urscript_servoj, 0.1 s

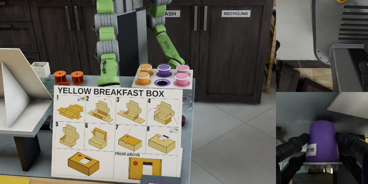R joints 29 39 15 43 94 106 136, 507 -666 834, -29 -75 -60, 93 -36 0, 37, tips 19 -26 146, 18 28 146, -18 29 146, -18 -28 146. L joints -8 -40 2 96 157 87 -108, 77 189 469, -25 0 -97, 0 -100 0, 126, tips 18 74 147, 18 -74 147, -18 -74 147, -18 74 147. Torso joints 600. Base. Camera 1597 -1004 1604, -73 46 -50, 56 83 -5
servoj([0.5138, 0.6817, 0.2657, 0.7428, 1.6451, 1.8472, 2.3715]) # right
rq_move(179) # right
set_thumb([0.019, -0.026, 0.146]) # right
set_index([0.018, 0.028, 0.146]) # right
set_middle([-0.018, 0.029, 0.146]) # right
set_ring([-0.018, -0.028, 0.146]) # right
servoj([-0.1376, -0.6951, 0.0373, 1.6815, 2.7359, 1.5155, -1.8868]) # left
rq_move(0) # left
set_thumb([0.018, 0.074, 0.147]) # left
set_index([0.018, -0.074, 0.147]) # left
set_middle([-0.018, -0.074, 0.147]) # left
set_ring([-0.018, 0.074, 0.147]) # left
set_torso([0.600])
set_base([0.000, 0.000, 0.0000])

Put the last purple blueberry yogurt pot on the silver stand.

servoj([0.4717, 0.5472, 0.3600, 0.8533, 1.5920, 1.9572, 2.2874]) # right
rq_move(209) # right
set_thumb([0.019, -0.015, 0.142]) # right
set_index([0.018, 0.009, 0.140]) # right
set_middle([-0.018, 0.012, 0.141]) # right
set_ring([-0.018, -0.009, 0.141]) # right
servoj([-0.1398, -0.6957, 0.0370, 1.6819, 2.7365, 1.5146, -1.8844]) # left
set_base([0.000, 0.000, -0.0003])
